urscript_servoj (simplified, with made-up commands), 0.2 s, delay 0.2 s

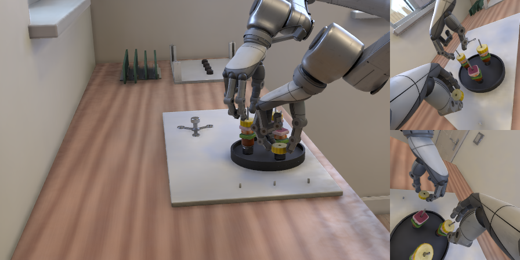R joints 93 58 -86 119 72 -48 46, 628 -52 124, 0 0 -100, 71 70 0, 34, tips 14 25 134, 26 76 135, 7 76 135, -11 45 65. L joints 106 62 -112 129 52 -37 74, 582 77 88, 0 0 -100, -79 62 0, 27, tips 15 -28 134, 26 -71 136, 7 -72 135, -11 -46 60. Torso joints 624. Base. Camera 824 1086 473, -7 -94 -32, -100 8 -3
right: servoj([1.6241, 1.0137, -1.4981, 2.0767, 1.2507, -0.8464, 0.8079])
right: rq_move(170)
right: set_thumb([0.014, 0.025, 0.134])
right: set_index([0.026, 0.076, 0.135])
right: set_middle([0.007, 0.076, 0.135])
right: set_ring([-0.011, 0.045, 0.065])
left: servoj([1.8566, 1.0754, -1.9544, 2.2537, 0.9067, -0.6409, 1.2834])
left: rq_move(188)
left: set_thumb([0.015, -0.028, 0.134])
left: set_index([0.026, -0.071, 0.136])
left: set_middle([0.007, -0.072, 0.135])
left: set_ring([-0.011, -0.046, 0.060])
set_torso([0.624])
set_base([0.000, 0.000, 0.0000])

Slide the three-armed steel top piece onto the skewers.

right: servoj([1.6167, 1.1160, -1.4771, 1.9969, 1.4257, -0.8160, 0.5637])
right: rq_move(179)
right: set_thumb([0.015, 0.027, 0.134])
right: set_index([0.026, 0.075, 0.135])
right: set_middle([0.007, 0.074, 0.135])
right: set_ring([-0.011, 0.043, 0.070])
left: servoj([2.0467, 1.0057, -1.9174, 2.2406, 1.1777, -0.6331, 1.1776])
left: rq_move(225)
left: set_thumb([0.015, -0.039, 0.132])
left: set_index([0.025, -0.067, 0.134])
left: set_middle([0.007, -0.067, 0.133])
left: set_ring([-0.011, -0.046, 0.061])
set_base([0.000, 0.000, 0.0004])
